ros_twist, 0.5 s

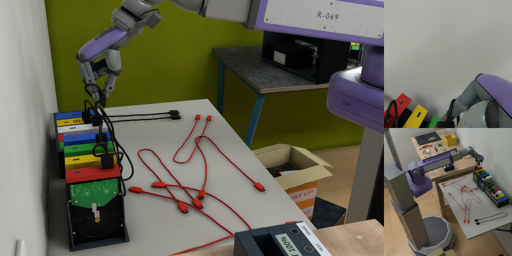R 651 -249 286, 4 9 -100, 95 -32 1, 0, tips 8 41 121, 17 57 121, 7 33 70, -8 28 64, -17 31 56. Base. Camera 971 518 604, -52 -74 -43, -82 57 2

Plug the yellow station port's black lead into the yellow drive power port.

twist: {linear: {x: -0.068, y: -0.032, z: -0.005}, angular: {x: 0.00, y: 0.03, z: -0.02}}
gripper: {position: 0.000}
thumb: {thumb_x: 0.000, thumb_y: 0.000, thumb_z: 0.000}
index: {index_x: 0.000, index_y: 0.000, index_z: 0.000}
middle: {middle_x: 0.000, middle_y: 0.000, middle_z: 0.000}
ring: {ring_x: 0.000, ring_y: 0.000, ring_z: 0.000}
little: {little_x: 0.000, little_y: 0.000, little_z: 0.000}
cmd_vel: {linear: {x: 0.000, y: 0.000}, angular: {z: 0.000}}
